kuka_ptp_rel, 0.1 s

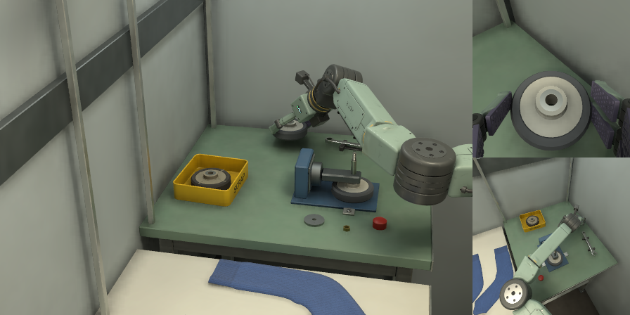R joints -24 93 85 95 108 52 -30, 837 -354 57, 49 -55 -67, -74 -67 1, 88. Torso joints 605. Camera 726 1209 766, 14 -88 -45, -99 -14 -3

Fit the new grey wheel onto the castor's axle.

PTP_REL {A1 -0.44, A2 1.97, A3 -1.41, A4 0.84, A5 -0.30, A6 2.26, A7 -2.86}
GRIP(78.4)
